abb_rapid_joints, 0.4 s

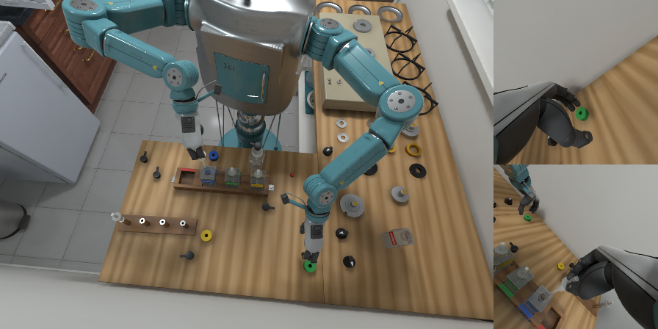R joints 117 23 -101 112 70 -67 74, 475 -8 261, 0 0 -100, 93 37 1, 0, tips 15 38 124, 24 56 125, 7 49 125. L joints 104 53 -120 89 55 -52 81, 593 376 102, 0 -1 -100, -91 -42 0, 54, tips 15 -13 124, 24 -81 126, 7 -81 125. Torso joints 319. Base. Camera 750 233 893, -40 -14 -90, -33 94 1
T_ROB_R: MoveAbsJ [117.0,23.4,-101.2,112.1,70.1,-66.7,74.4], vmax, fine, tool0;
T_ROB_R: g_MoveTo 0.0;
T_ROB_R: Set_thumb [14.8,38.2,124.1];
T_ROB_R: Set_index [23.8,56.1,125.1];
T_ROB_R: Set_middle [6.5,49.2,125.1];
T_ROB_L: MoveAbsJ [103.9,52.8,-120.3,89.0,54.7,-51.7,80.5], vmax, fine, tool0;
T_ROB_L: g_MoveTo 53.8;
T_ROB_L: Set_thumb [15.0,-12.6,124.1];
T_ROB_L: Set_index [23.8,-81.3,125.6];
T_ROB_L: Set_middle [6.8,-81.5,125.2];
Set_torso [319.3];
Set_base [0.0,0.0,0.0];

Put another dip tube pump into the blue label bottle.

T_ROB_R: MoveAbsJ [116.8,23.2,-101.2,111.9,70.4,-66.6,74.2], vmax, fine, tool0;
T_ROB_R: Set_thumb [15.8,42.2,123.1];
T_ROB_R: Set_index [22.6,51.4,123.4];
T_ROB_R: Set_middle [6.5,48.7,125.6];
T_ROB_L: MoveAbsJ [98.7,48.7,-120.6,71.1,63.6,-40.1,66.0], vmax, fine, tool0;
T_ROB_L: g_MoveTo 54.0;
T_ROB_L: Set_thumb [15.1,-12.7,124.1];
T_ROB_L: Set_index [23.7,-81.2,125.6];
T_ROB_L: Set_middle [6.7,-81.5,125.2];
